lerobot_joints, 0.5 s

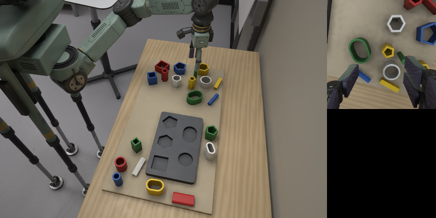R joints -60 113 72 80 68 111 139, 726 138 189, -1 0 -100, -22 98 0, 66. Torso joints 588. Base. Camera 724 -617 820, -10 61 -79, 98 17 0
{"j1.pos": -60.0, "j2.pos": 113.4, "j3.pos": 72.2, "j4.pos": 80.2, "j5.pos": 68.0, "j6.pos": 110.6, "j7.pos": 139.4, "grip.pos": 55, "t1.pos": 588.2, "forward.pos": 0.0, "left.pos": 0.0, "turn_left.pos": 0.0}

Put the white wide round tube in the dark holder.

{"j1.pos": -56.6, "j2.pos": 107.0, "j3.pos": 79.9, "j4.pos": 73.5, "j5.pos": 76.0, "j6.pos": 104.0, "j7.pos": 139.9, "grip.pos": 55, "t1.pos": 588.2, "forward.pos": -0.1, "left.pos": 0.0, "turn_left.pos": 0.0}
